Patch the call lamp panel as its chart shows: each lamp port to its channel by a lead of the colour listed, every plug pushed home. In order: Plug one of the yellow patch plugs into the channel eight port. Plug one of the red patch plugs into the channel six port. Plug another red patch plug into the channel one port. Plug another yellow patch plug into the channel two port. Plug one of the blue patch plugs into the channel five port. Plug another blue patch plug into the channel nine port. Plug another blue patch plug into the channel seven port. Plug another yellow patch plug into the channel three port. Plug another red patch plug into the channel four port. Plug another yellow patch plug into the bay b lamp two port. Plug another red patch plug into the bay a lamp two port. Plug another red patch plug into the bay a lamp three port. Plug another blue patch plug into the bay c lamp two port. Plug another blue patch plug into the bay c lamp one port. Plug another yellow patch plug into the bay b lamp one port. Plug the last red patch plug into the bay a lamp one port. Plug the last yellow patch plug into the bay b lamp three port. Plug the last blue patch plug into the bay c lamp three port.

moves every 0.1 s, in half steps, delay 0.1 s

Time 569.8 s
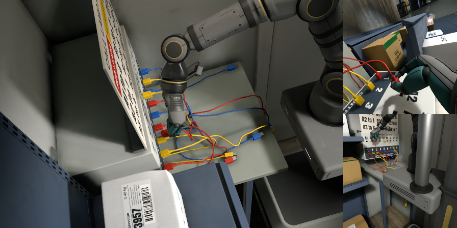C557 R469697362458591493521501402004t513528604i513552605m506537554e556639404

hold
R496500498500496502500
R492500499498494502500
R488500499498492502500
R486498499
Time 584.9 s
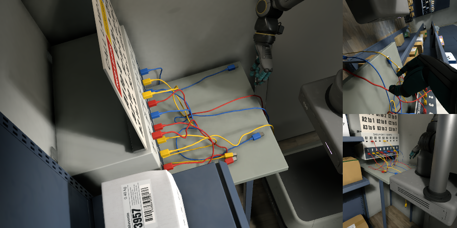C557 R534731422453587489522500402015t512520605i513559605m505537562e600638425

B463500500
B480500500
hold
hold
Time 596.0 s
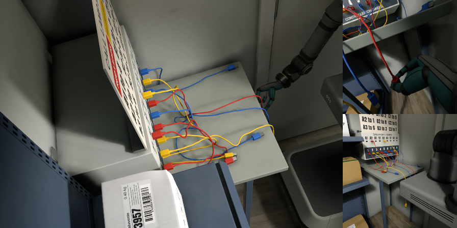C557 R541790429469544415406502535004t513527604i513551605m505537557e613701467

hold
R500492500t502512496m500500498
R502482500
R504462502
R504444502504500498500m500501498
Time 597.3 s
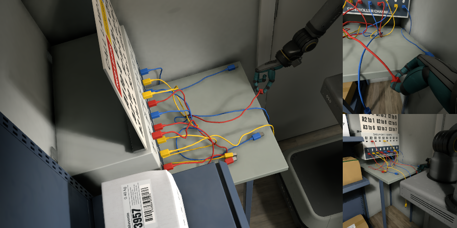C557 R539761433478580444406498534004t513527604i513551605m505538552e623668460

R457404481575476483500e415344331
R445404480575472485500
R440402476571468487500
R440404472567462490500
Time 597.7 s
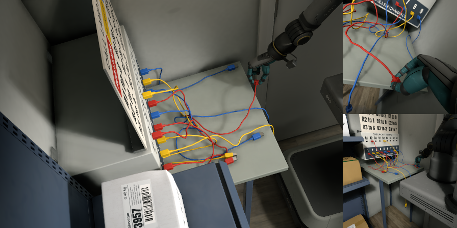C557 R534747431493597478402497520004t513528604i513551605m505538552e611642437

R448404465562456494500
R455406459558448498500
R461404454552442503500
R465404450549438507500
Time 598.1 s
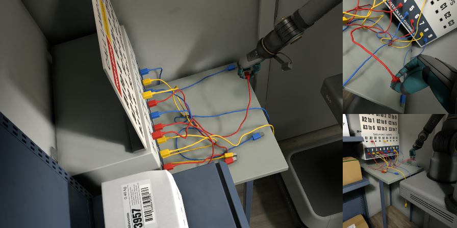C557 R526733426498599511400498495004t513528604i513551605m505538552e612636424

R469408450543440509500e542530563
R475416454539444512500e532532562
R480432463531456510500e521528551
R486450473523468509500
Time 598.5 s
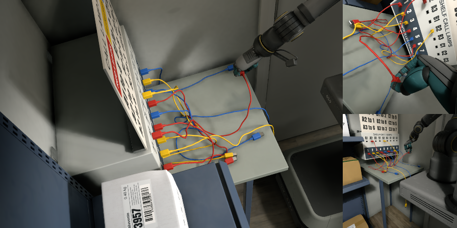C557 R521719420486594532407499463004t513528604i513551605m505538552e619640432

R491472483514480505500
hold
R498496496502496500500
hold
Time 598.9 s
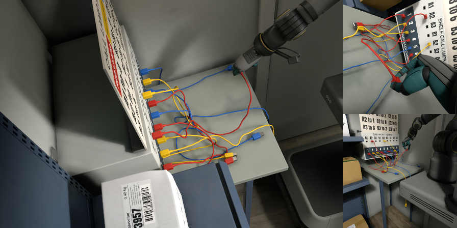C557 R519714417480591537412500453004t513528604i513551605m505538552e620642436

R498500500
hold
B501500500
B510500500
B524500500
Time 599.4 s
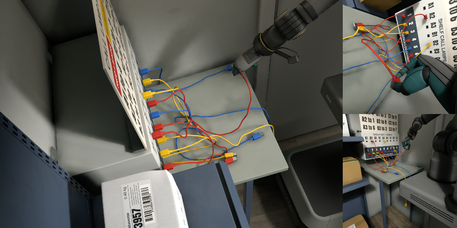C557 R519714417480591537412500453004t513528604i513551605m505538552e620642436

B537500500
B541500500
B534500500
B519500500
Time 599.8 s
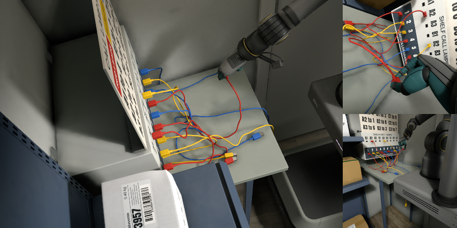C557 R506714414480591537412500453004t513528604i513551605m505538552e607642433

hold
hold
hold
hold
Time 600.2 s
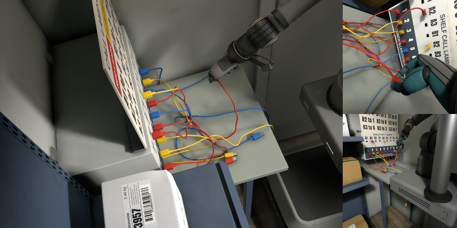C557 R502714413480591537412500453004t513528604i513551605m505538552e603642433

R498494500
R498488500e503512516
R492486497e495514520
R484492493e483510515
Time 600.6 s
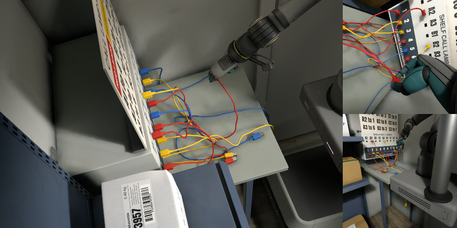C557 R502713413480591537412500453004t513528604i513551605m505538552e603643433

R469514484
R454542477
R438572468
R427594463e382486442
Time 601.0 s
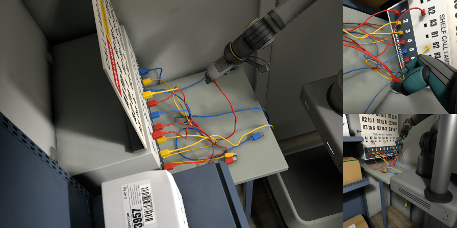C557 R498714411480591537412500453004t513528604i513551605m505538552e598643433

R425598463e377510462
R432594466
R446578471
R463560478
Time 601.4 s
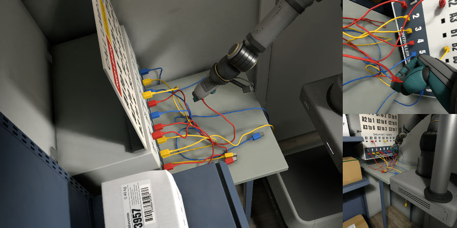C557 R487729406481591537412500453004t513528604i513551605m505538552e580643427

R477538487
hold
hold
hold
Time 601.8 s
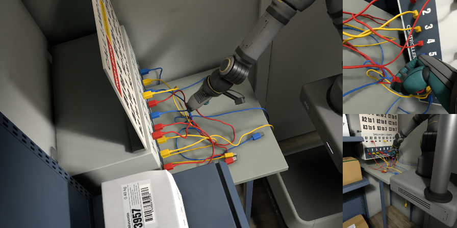C557 R482737403480591537412500453004t513528604i513551605m505538552e571648429

hold
R499498488496496500500
R498496472488490501500
R501492448478480501500
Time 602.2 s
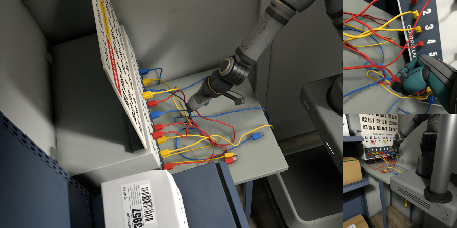C557 R482737402480591536412499452004t513528604i513551605m505538552e571648429

R501488426468470504500e503508514
R506480407462462504500e503508514
R509478399456458505500e499490484
R515470397454456505500e500468446
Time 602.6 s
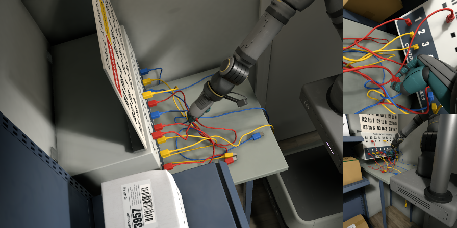C557 R482735391474595517421489440004t513528604i513551605m505538552e571649431

R521462398454456505500e498466442
R526456404454458505500e502478462
R528454414456460505500
R526462432464468504500
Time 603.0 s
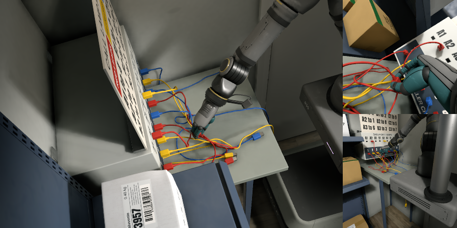C557 R485729374471595488437471428004t513528604i513551605m505538552e571645424

R521470451472476504500
R514482471
R507492486490492501500
R502496494496496500500
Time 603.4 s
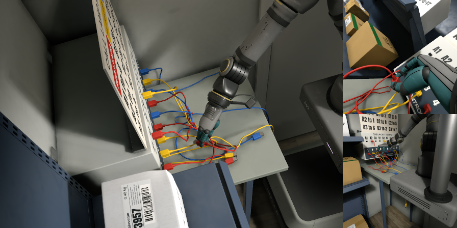C557 R489725365471591471447459426004t513528604i513551605m505538552e571645425

R500498498
hold
hold
hold
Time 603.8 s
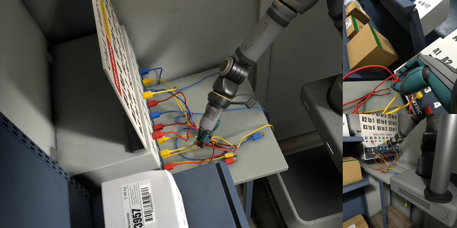C557 R489724365472591469448459425004t513528604i513551605m505538552e571646425

hold
hold
R502490506504496502500
R505474512510490505500
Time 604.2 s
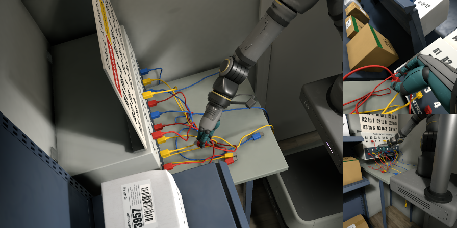C557 R489724365472591469448459425004t513528604i513551605m505538552e571646425

R507448522521478511500
R512426529531468514500
R516404537537456518500
R517394543543446521500
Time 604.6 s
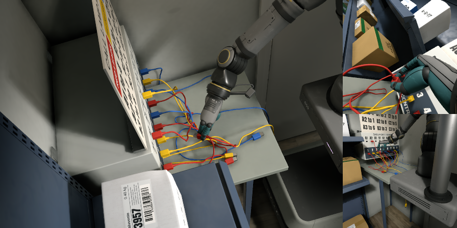C557 R490716368469592476460465416004t513528604i513551605m505538552e575641419

R503396542543440521500
R480406535541436521500
R447426523537436522500
R419448511533438522500
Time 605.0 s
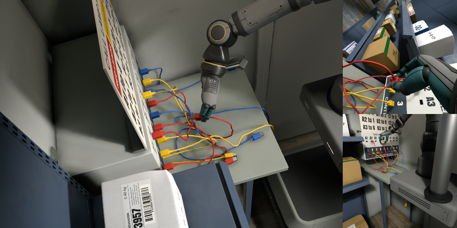C557 R490700374464592486492482402004t513528604i513551605m505538552e581637411

R404472500525450518500
R399492495519462513500
R411506490510476507500
R425514489
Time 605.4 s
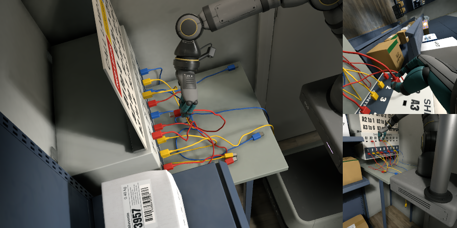C557 R476695375459590488521496402004t513528604i513551605m505538552e566645416

R445514490
R463512492
R480506495500500502500
hold
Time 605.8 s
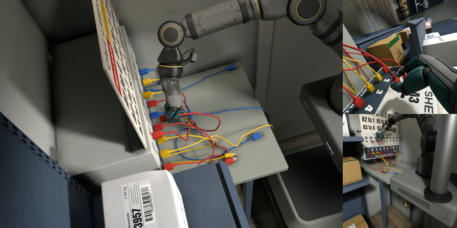C557 R467698373459590488524498403004t513528604i513551605m505538552e555653414

hold
R498500500
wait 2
R496496500498502502500
R492496499496502502500
